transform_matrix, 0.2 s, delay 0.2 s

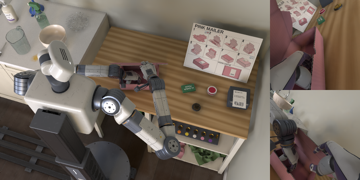R 416 -273 1016, 38 22 -90, 75 49 44, 49, tips 15 34 125, 21 86 128, 7 110 129, -11 102 123, -26 92 107. L 447 -183 817, -1 0 -100, -61 80 0, 32, tips 15 -26 123, 21 -71 125, 4 -75 124, -12 -81 121, -27 -83 109. Base. Camera -504 -559 2399, 49 19 -85, 26 -96 -7
right matrix: -0.541 0.748 0.385 0.416 0.841 0.494 0.222 -0.273 -0.024 0.444 -0.896 1.016; gripper: 0.049; thumb: 0.015 0.034 0.125; index: 0.021 0.086 0.128; middle: 0.007 0.110 0.129; ring: -0.011 0.102 0.123; little: -0.026 0.092 0.107
left matrix: -0.796 -0.605 -0.007 0.447 -0.605 0.796 0.000 -0.183 0.006 0.005 -1.000 0.817; gripper: 0.032; thumb: 0.015 -0.026 0.123; index: 0.021 -0.071 0.125; middle: 0.004 -0.075 0.124; ring: -0.012 -0.081 0.121; little: -0.027 -0.083 0.109
base: 0.000 0.000 0.000

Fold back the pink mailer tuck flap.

right matrix: -0.540 0.752 0.378 0.417 0.841 0.494 0.220 -0.273 -0.021 0.437 -0.899 1.015; gripper: 0.033; index: 0.021 0.088 0.128; middle: 0.002 0.096 0.131; ring: -0.016 0.104 0.124; little: -0.028 0.104 0.102
left matrix: -0.793 -0.609 -0.001 0.445 -0.609 0.793 0.007 -0.183 -0.003 0.006 -1.000 0.812; gripper: 0.047; thumb: 0.015 -0.017 0.125; index: 0.021 -0.078 0.126; middle: 0.004 -0.079 0.125; ring: -0.013 -0.081 0.121; little: -0.028 -0.083 0.109
